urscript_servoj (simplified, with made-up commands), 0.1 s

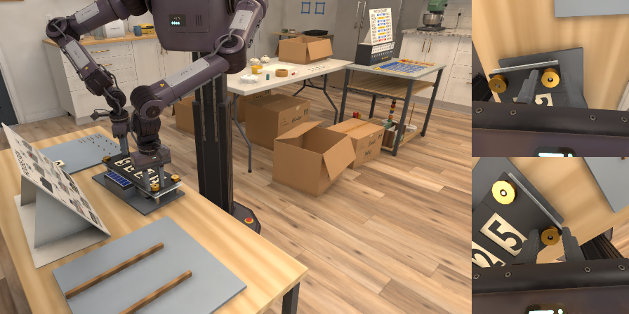R joints 41 63 -89 113 -55 -35 16, 281 -244 78, 0 0 -100, -92 -39 0, 33. L joints 60 0 -87 46 -69 -23 -2, 503 -12 81, 0 -1 -100, 73 -68 0, 33. Torso joints 851. Base. Camera 1286 437 618, -87 -20 -46, -22 98 -1
right: servoj([0.7142, 1.0987, -1.5513, 1.9796, -0.9572, -0.6184, 0.2747])
right: rq_move(179)
left: servoj([1.0417, -0.0044, -1.5238, 0.7948, -1.2054, -0.3961, -0.0403])
left: rq_move(178)
set_torso([0.851])
set_base([0.000, 0.000, 0.0000])

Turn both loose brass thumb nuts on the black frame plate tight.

right: servoj([0.7547, 1.0984, -1.5990, 1.9817, -0.9465, -0.6087, -0.1761])
left: servoj([0.9855, -0.0020, -1.3919, 0.7818, -1.2260, -0.5148, 0.3913])
set_base([0.000, 0.000, 0.0001])
